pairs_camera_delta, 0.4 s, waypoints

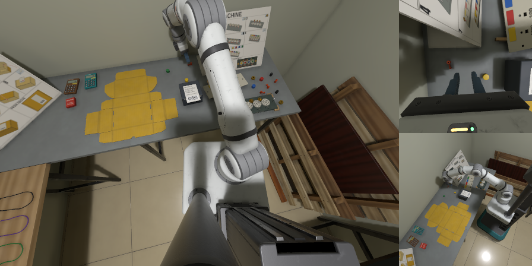R -75 -456 808, 22 31 93, 29 89 -36, 28. Base. Camera 695, 0 -36 -93

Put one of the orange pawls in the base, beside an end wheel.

position x=+14 y=-46 z=+59 rotation rx=+1.7 ry=+4.9 rz=+1.4 | base forward=+0 left=+0 turn_left=+0.0
